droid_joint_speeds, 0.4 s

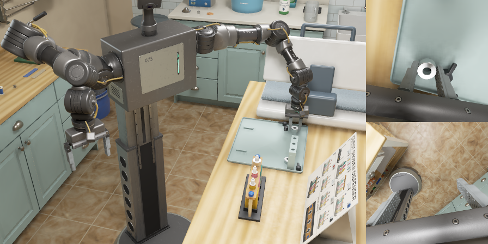R joints -19 132 16 113 -65 33 134, 418 -476 408, 0 0 -100, 0 -100 0, 110. L joints 80 78 -125 86 -46 0 -130, 336 636 28, 0 1 -100, -75 -66 0, 33. Torso joints 925. Base. Camera 1488 -884 1230, -69 50 -53, 60 80 -3

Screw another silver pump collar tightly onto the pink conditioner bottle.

[-0.01, 0.00, 0.00, -0.01, 0.00, 0.00, 0.00, 0.00, 0.18, -0.01, 0.23, 0.62, -0.44, -0.33, 0.92, 0.80, 0.000, 0.000, 0.000, 0.000]
